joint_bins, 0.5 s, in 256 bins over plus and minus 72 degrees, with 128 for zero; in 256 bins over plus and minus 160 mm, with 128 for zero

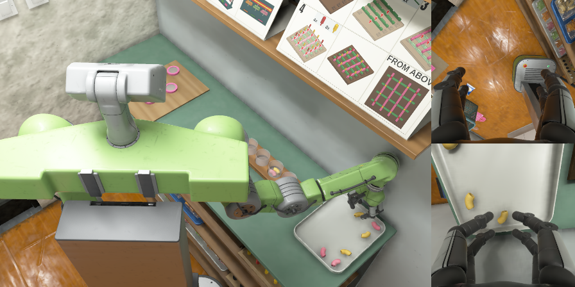R joints 73 19 32 53 132 132 23, 228 -690 56, 0 1 -100, 82 57 1, 31, tips 19 -23 147, 18 24 146, -18 24 147, -18 -24 147. L joints 36 -35 57 93 65 -154 119, 316 368 67, 0 0 -100, 0 -100 0, 126, tips 18 74 147, 18 -74 147, -18 -74 147, -18 74 147. Torso joints 736. Base. Camera -518 -216 1333, 63 3 -78, 2 -100 -1

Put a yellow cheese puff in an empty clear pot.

128 131 121 128 132 123 131 63 128 128 128 128 128 128 128 128 128 128 128 128 128 126 132 127 130 126 130 255 128 128 128 128 128 128 128 128 128 128 128 128 123 128 128 128
